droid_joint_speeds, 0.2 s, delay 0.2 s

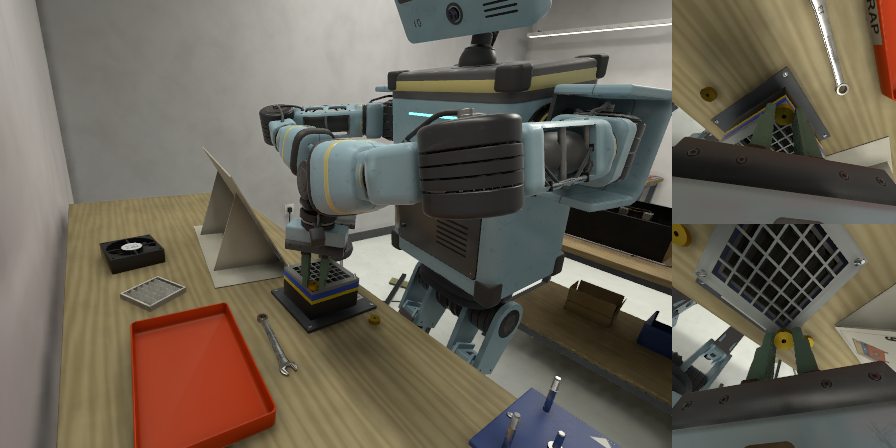R joints 94 34 -104 133 74 -81 38, 276 -112 91, 0 0 -100, 89 -46 0, 22. L joints 99 14 -105 105 -95 75 -37, 365 6 92, 0 -1 -100, 78 -63 0, 22. Torso joints 504. Base. Camera 621 542 432, -45 -82 -34, -89 46 8

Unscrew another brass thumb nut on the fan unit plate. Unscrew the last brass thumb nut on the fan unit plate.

[0.18, -0.06, -0.19, -0.04, 0.10, 0.18, -1.90, 0.85, -0.09, 0.04, 0.07, 0.04, -0.09, 0.04, 1.99, 0.85, 0.003, 0.000, 0.000, 0.00]
